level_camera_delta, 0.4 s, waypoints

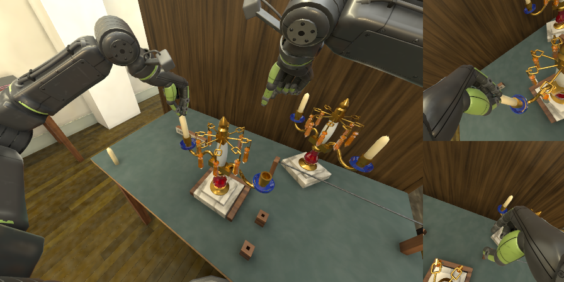R 154 198 392, -19 97 17, 67 0 75, 19, tips 15 23 124, 15 71 126, 6 43 74, -10 40 66, -22 39 59. L -94 257 418, 4 100 -3, -57 0 -82, 0, tips 17 -42 124, 25 -53 126, 5 -46 123, -10 -41 62, -22 -40 56. Base. Head 12 42. Camera 569, 0 67 74, 100 0 0

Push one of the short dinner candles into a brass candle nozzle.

R500500500500500500499t500500500i500500500m500500500r500500499l500500499 L497511503499500501501t499495499i498505498m500500501r500500499l500500500 B500500500
